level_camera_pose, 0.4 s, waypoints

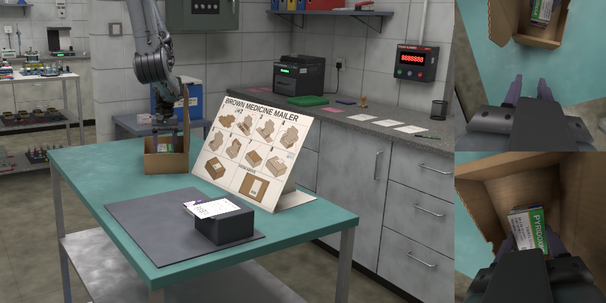R -226 499 1654, 0 100 0, 99 0 15, 59. L -256 385 1889, 6 93 -37, -99 0 -16, 34. Base. Camera 560, 0 29 96, 100 -1 0
R444625664500600500599500515059 L436596722506593463401500484034 B500500500

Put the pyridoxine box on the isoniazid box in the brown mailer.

R444626664499600500599501516079
